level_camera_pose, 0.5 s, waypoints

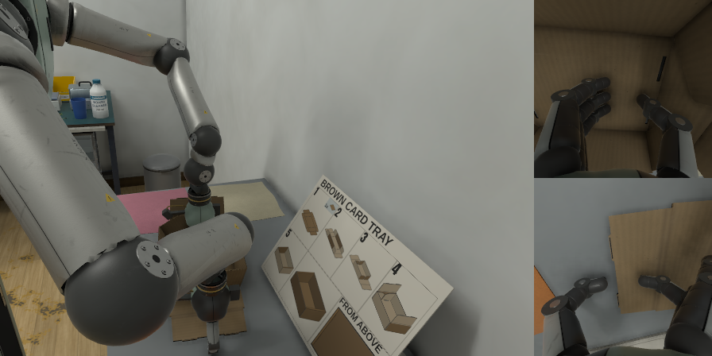R -72 664 564, -2 100 10, -24 -10 97, 40, tips 0 -30 129, 23 103 129, 0 28 130, -23 100 131. L -138 650 839, 1 100 0, -22 0 97, 37, tips 0 29 144, 23 -26 146, 0 -26 146, -23 -25 146. Base. Camera 670, 3 45 89, 100 -8 0
R482666391498600510476490597040t500500500i500500500m500500500r500500500 L466663460501600500478500597037t500500500i500500500m500500500r500500500 B500500500

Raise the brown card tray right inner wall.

R482667391498600510476490597040m500499500r500503497 L465665460501600500478500597039t500501501i500500501m500499500r500497501
